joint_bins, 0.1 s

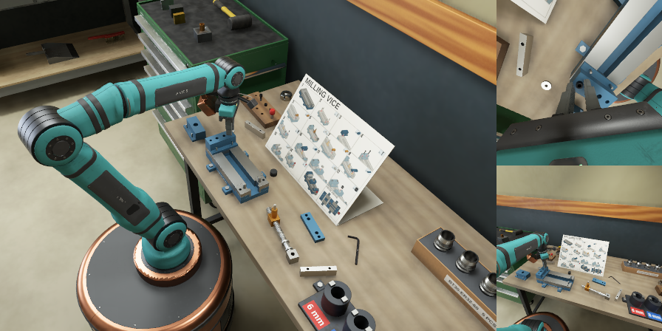R joints -11 -27 127 0 81 -128, 373 58 921, 0 -1 -100, -65 -76 1, 18. Camera -142 -941 1842, 36 62 -70, 87 -50 1

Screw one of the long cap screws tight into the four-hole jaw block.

128 128 128 128 128 121 43
